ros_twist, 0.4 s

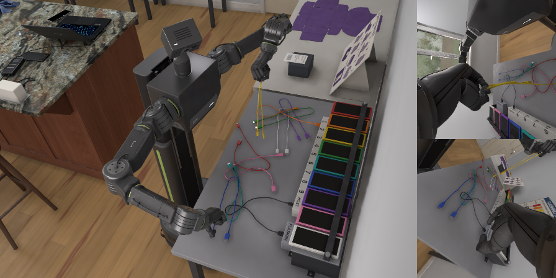R 479 -420 196, 34 7 -94, -21 98 0, 15, tips 14 20 90, 14 59 92, 5 36 63, -8 34 55, -18 33 50. L 352 111 390, 44 -24 -86, 49 87 0, 0, tips 10 -40 87, 18 -33 87, 6 -38 53, -8 -36 47, -18 -35 43. Base. Camera 984 -962 1370, -47 52 -71, 81 57 -11

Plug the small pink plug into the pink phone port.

right_twist: {linear: {x: 0.000, y: 0.000, z: 0.000}, angular: {x: 0.00, y: 0.00, z: 0.00}}
right_gripper: {position: 0.015}
right_thumb: {thumb_x: 0.000, thumb_y: 0.000, thumb_z: 0.000}
right_index: {index_x: 0.000, index_y: 0.000, index_z: 0.000}
right_middle: {middle_x: 0.000, middle_y: 0.000, middle_z: 0.000}
right_ring: {ring_x: 0.000, ring_y: 0.000, ring_z: 0.000}
right_little: {little_x: 0.000, little_y: 0.000, little_z: 0.000}
left_twist: {linear: {x: 0.000, y: 0.000, z: 0.000}, angular: {x: 0.00, y: 0.00, z: 0.00}}
left_gripper: {position: 0.000}
left_thumb: {thumb_x: 0.000, thumb_y: 0.000, thumb_z: 0.000}
left_index: {index_x: 0.000, index_y: 0.000, index_z: 0.000}
left_middle: {middle_x: 0.000, middle_y: 0.000, middle_z: 0.000}
left_ring: {ring_x: 0.000, ring_y: 0.000, ring_z: 0.000}
left_little: {little_x: 0.000, little_y: 0.000, little_z: 0.000}
cmd_vel: {linear: {x: 0.000, y: 0.000}, angular: {z: 0.000}}
